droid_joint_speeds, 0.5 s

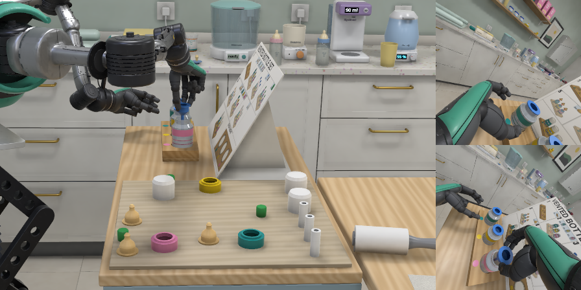R joints 99 70 -96 119 78 -53 24, 476 -189 145, 1 1 -100, 86 50 1, 36, tips 15 21 124, 24 72 125, 6 72 125, -10 41 62, -22 39 57. L joints 108 4 -137 113 -155 92 38, 504 -4 89, 80 -48 -36, -51 -86 -1, 66, tips 15 -6 124, 24 -87 126, 6 -87 125, -10 -40 66, -22 -39 60. Torso joints 313. Base. Camera -542 -1703 642, 57 76 -32, 80 -59 2

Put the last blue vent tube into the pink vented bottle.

[-0.10, 0.01, -0.03, -0.02, -0.04, 0.13, 0.00, 0.80, 0.001, 0.019, -0.002, -0.002, -0.008, -0.001, 0.000, -0.006, -0.001, 0.000, 0.000, -0.003, 0.001, 0.001, -0.003, 0.00, 0.00, 0.00, 0.00, 0.00, 0.00, 0.00, 0.31, 0.000, 0.000, 0.000, 0.000, 0.000, 0.000, 0.000, 0.000, 0.000, 0.000, 0.000, 0.000, 0.000, 0.000, 0.000, 0.000, 0.000, 0.000, 0.000]
